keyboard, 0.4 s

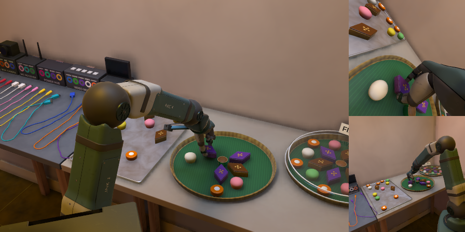R 85 810 1056, 16 99 -6, 38 0 92, 19, tips 16 23 124, 15 70 125, 7 44 68. Base. Camera 849, -2 54 84, 100 3 0

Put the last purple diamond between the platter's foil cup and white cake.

> f12 s1 k1 q1 l1 x2 thumb 0 -2 1 index -1 2 0
